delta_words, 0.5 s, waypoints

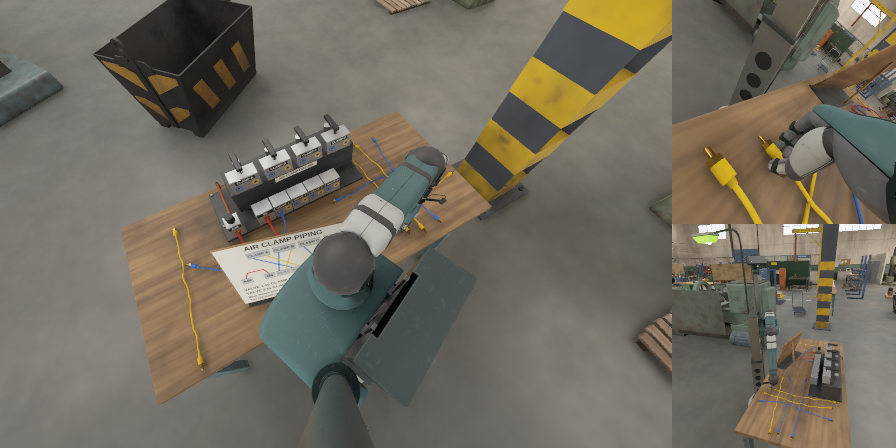R 301 976 483, 6 99 -8, -71 -2 -70, 15, tips 15 30 125, 21 62 126, 4 59 125. Base. Head -51 63. Camera 1811, 0 89 45, 100 0 0

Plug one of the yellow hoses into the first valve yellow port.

R down 2 tipright 1 close 7t501506498i500495498m500493499 B500500500 E505500
